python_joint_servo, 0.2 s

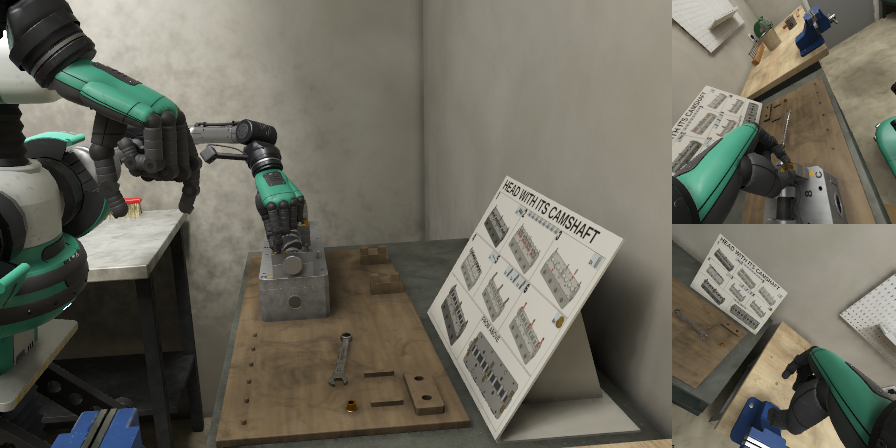R joints 110 87 -45 120 -81 107 -147, 347 -346 1215, 0 0 -100, 100 1 0, 30, tips 15 16 125, 15 78 126, 6 44 74, -10 40 66, -22 39 59. L joints 128 74 -111 119 118 -57 -30, 435 177 1010, 2 -3 -100, -36 93 -4, 1, tips 16 -36 124, 16 -59 125, 7 -45 63, -10 -41 57, -22 -41 51. Torso joints 221. Base. Camera 492 -945 1341, 5 97 -26, 100 -6 -5
right.servo_j([1.915, 1.526, -0.787, 2.103, -1.414, 1.863, -2.558])
right.gripper.move(0.030)
right.move_thumb(0.015, 0.016, 0.125)
right.move_index(0.015, 0.078, 0.126)
right.move_middle(0.006, 0.044, 0.074)
right.move_ring(-0.010, 0.040, 0.066)
right.move_little(-0.022, 0.039, 0.059)
left.servo_j([2.227, 1.289, -1.929, 2.082, 2.064, -0.999, -0.517])
left.gripper.move(0.001)
left.move_thumb(0.016, -0.036, 0.124)
left.move_index(0.016, -0.059, 0.125)
left.move_middle(0.007, -0.045, 0.063)
left.move_ring(-0.010, -0.041, 0.057)
left.move_little(-0.022, -0.041, 0.051)
torso.move(0.221)
base.move(0.000, 0.000, 0.000)

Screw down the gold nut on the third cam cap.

right.servo_j([1.913, 1.529, -0.789, 2.102, -1.414, 1.860, -2.560])
right.move_little(-0.021, 0.039, 0.060)
left.servo_j([2.061, 1.133, -1.797, 1.843, 2.335, -1.265, -1.102])
left.gripper.move(0.000)
left.move_thumb(0.016, -0.048, 0.120)
left.move_index(0.018, -0.048, 0.121)
left.move_ring(-0.010, -0.043, 0.056)
left.move_little(-0.021, -0.041, 0.051)
